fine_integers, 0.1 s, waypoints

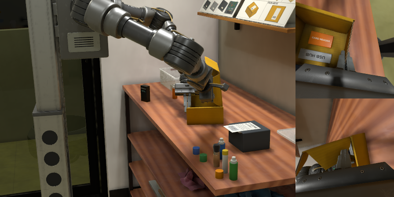R 553 -70 914, 43 71 -56, -13 -56 -82, 0. L 477 58 821, -11 -49 -87, -98 22 0, 3. Base. Camera 69 -1836 1406, 12 96 -26, 99 -13 -3
55307,-7007,91427,-21526,3967,-4137,0,47713,5781,82069,16814,-21077,4532,271,0,0,0

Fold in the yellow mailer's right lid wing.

55742,-2892,91664,-21389,3314,-4219,108,47784,5708,81761,16907,-21026,4493,0,2,0,-1
